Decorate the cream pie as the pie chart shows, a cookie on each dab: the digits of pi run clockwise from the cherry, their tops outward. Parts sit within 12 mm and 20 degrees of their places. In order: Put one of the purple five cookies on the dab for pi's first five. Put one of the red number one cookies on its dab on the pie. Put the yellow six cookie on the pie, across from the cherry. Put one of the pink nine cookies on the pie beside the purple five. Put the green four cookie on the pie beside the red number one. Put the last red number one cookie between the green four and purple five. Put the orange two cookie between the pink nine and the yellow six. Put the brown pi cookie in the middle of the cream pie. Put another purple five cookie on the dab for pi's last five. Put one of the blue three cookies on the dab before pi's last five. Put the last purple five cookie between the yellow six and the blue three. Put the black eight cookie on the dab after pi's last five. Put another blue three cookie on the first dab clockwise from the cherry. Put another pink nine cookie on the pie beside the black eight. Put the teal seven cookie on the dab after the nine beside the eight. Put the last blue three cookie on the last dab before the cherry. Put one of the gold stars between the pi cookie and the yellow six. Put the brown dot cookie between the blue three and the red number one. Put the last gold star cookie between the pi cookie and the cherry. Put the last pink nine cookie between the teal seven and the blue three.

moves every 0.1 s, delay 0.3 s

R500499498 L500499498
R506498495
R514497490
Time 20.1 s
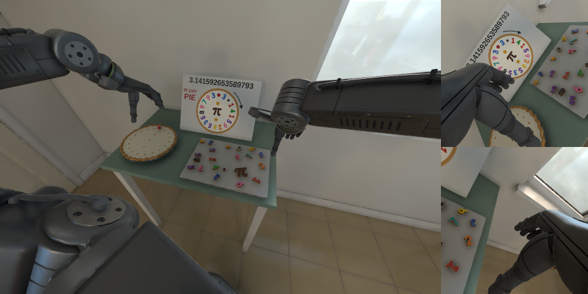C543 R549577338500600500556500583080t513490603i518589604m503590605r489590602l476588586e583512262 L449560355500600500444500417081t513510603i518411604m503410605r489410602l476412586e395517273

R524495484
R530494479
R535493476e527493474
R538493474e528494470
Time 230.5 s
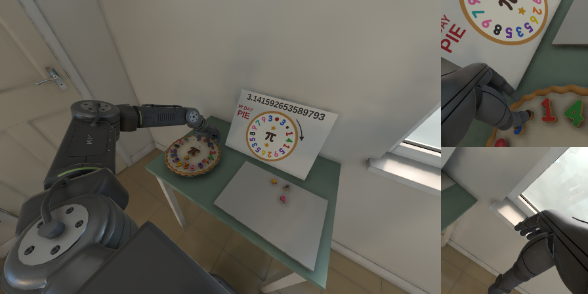C543 R636563283500600500556500583080t513490603i518589604m503590605r489590602l476588586e621527188 L496624390500600500409500458010t513477605i513445606m506463560r491465553l481466548e426554331

L561498458500517500500r500501501
L562499458500518500500
L562500457500518500500l500501501e541499514
L562499457500517500500e546499512
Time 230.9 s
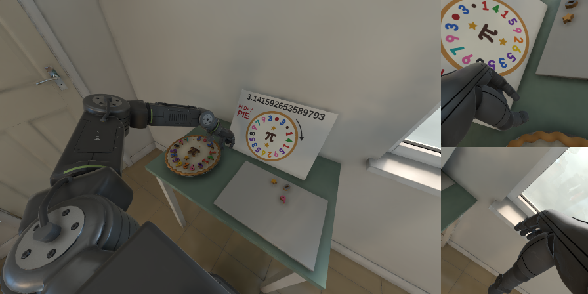C543 R636563283500600500556500583080t513490603i518589604m503590605r489590602l476588586e621527188 L514622378500600500404500474010t513477605i513444606m506464562r491465555l482466549e432552334

L562499458500517500500e550499510
L561501458500517499500e552505507
L560505459500517499500e553509504
L554513462500516499500e552515501
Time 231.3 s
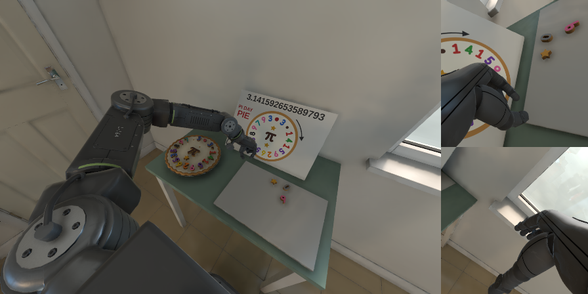C543 R636563283500600500556500583080t513490603i518589604m503590605r489590602l476588586e621527188 L538623362499600501400499497010t513477605i513444606m506464562r492466555l482467550e450551340

L545521468499514499500e547521498
L530524478500511499500
L516523487500508499500
L506515494
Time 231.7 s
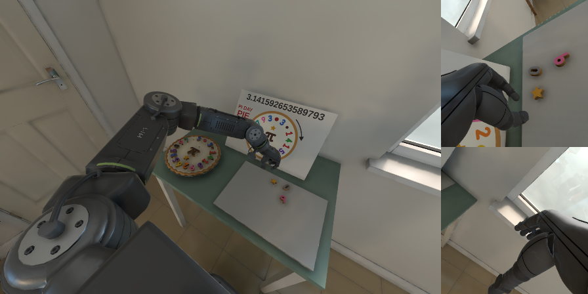C543 R636563283500600500556500583080t513490603i518589604m503590605r489590602l476588586e621527188 L557627350500600500401500517010t513477605i513444606m506464562r492466555l482467550e467555341

L501508498500502500500
hold
hold
hold
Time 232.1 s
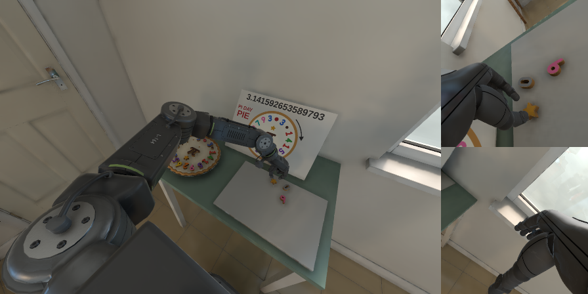C543 R636563283500600500556500583080t513490603i518589604m503590605r489590602l476588586e621527188 L562633346500600500403500524010t513477605i513444606m506464562r492466555l482467550e473561340

hold
hold
hold
L498499500
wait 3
L498504500t500502500i500498500
L497510501t500503500
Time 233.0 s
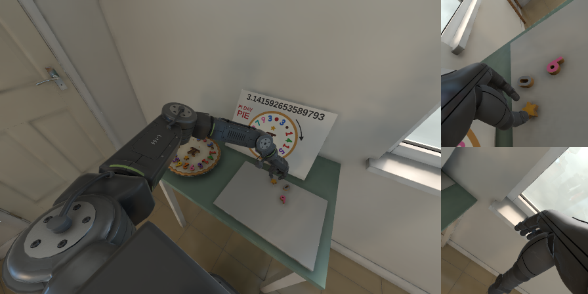C543 R636563283500600500556500583080t513490603i518589604m503590605r489590602l476588586e621527188 L562633347500600500403500524010t513477605i513444606m506464562r492466555l482467550e473561340

L497513501500500499500
L498512500
L499510500
L499507499
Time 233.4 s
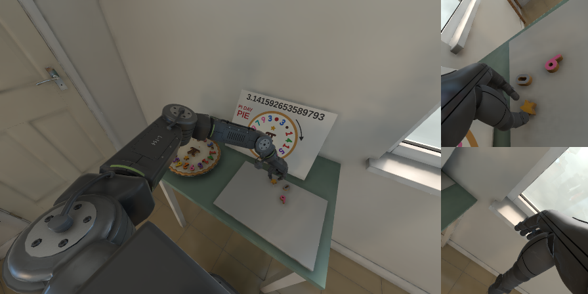C543 R636563283500600500556500583080t513490603i518589604m503590605r489590602l476588586e621527188 L561636347500600500403500524013t513479605i513443606m506464562r492466555l482467550e473563340

hold
hold
hold
hold
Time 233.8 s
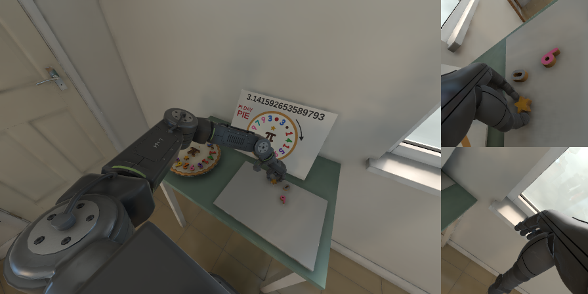C543 R636563283500600500556500583080t513490603i518589604m503590605r489590602l476588586e621527188 L561639347501600500403500524014t513479605i513443606m506464562r492466555l482467550e473565339

Lt500494500i500506500
L499499500
Lt500494500i500506500
hold
Lt500495498i501506498m500500499r500500499l501500499
Lt500494498i501507498m500500497r500500498l501500498
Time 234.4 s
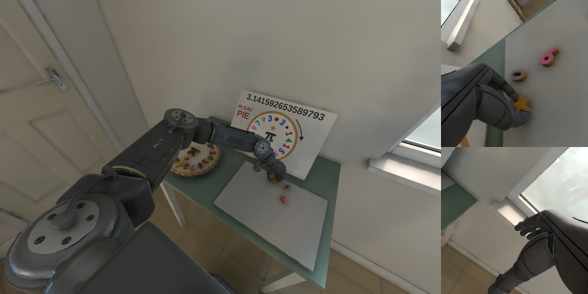C543 R636563283500600500556500583080t513490603i518589604m503590605r489590602l476588586e621527188 L561639347500600500403500524008t513476605i513446606m506464562r492466555l482467550e473565339

L498495500t500493498i501508498
L496488501m500500497r500500497l500500498
L488480505500499500500m500500497l500500498
L476475512500498500500t501494499i501506498r500500498e476483504
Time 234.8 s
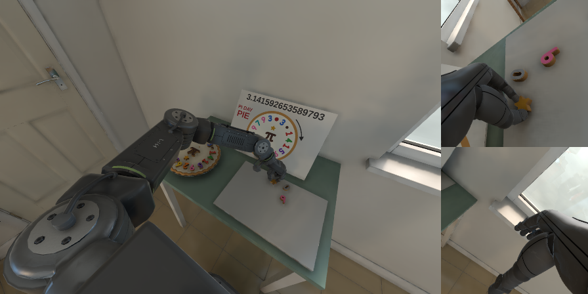C543 R636563283500600500556500583080t513490603i518589604m503590605r489590602l476588586e621527188 L561639347501600500403500524005t513474604i513449605m506463561r492466554l482467549e473565339

L461477521500496500500m500500498r500499498l500499498e465484504
L448483528500495500500e456489502
L440487532500494500500e451495499
L437487534499494500500e451496496
